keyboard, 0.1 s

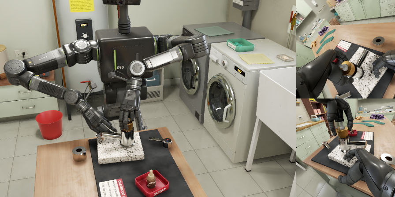R -167 792 1207, 64 74 20, 35 -4 -94, 59, tips 15 10 124, 24 83 125, 6 84 125, -10 40 66, -21 39 60. L -87 701 1111, 0 100 1, 21 -1 98, 61, tips 15 -9 125, 24 -85 126, 6 -85 126, -10 -40 66, -21 -39 59. Base. Camera 850, 0 47 88, 100 0 0

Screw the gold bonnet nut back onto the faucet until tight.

R> z5 L> a1 q10
